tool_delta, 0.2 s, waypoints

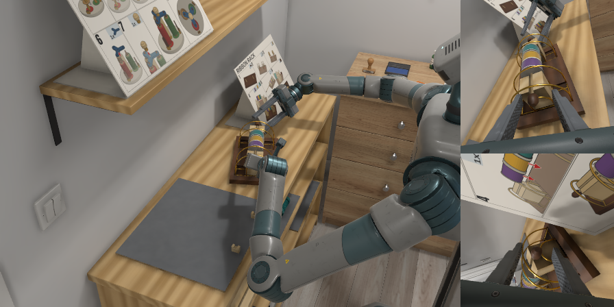R 120 985 1624, -75 40 -53, 49 87 -4, 60. L 97 985 1350, -13 54 83, 94 33 -7, 59. Base. Camera 1894, 0 57 82, 100 0 0

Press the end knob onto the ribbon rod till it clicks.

R493492460 L511501453501501501501 B500500500
